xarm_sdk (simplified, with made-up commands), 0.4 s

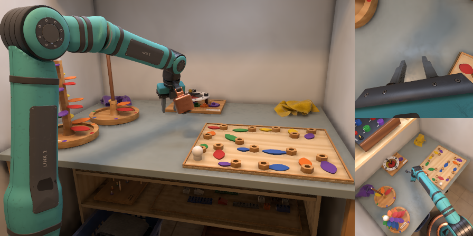R 716 -206 102, 29 18 -94, 52 -85 0, 42. Base. Camera -456 -512 456, 93 22 -31, 21 -98 -4
arm.set_servo_cartesian([716.4, -205.9, 102.4, -179.9, -20.0, 31.4])
arm.set_gripper_position(323)
base.move(0.0, 0.0, 0.0)

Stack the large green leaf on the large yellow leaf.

arm.set_servo_cartesian([661.8, -334.8, 93.5, -180.1, -8.9, 17.6])
base.move(-0.1, -0.1, 0.0)
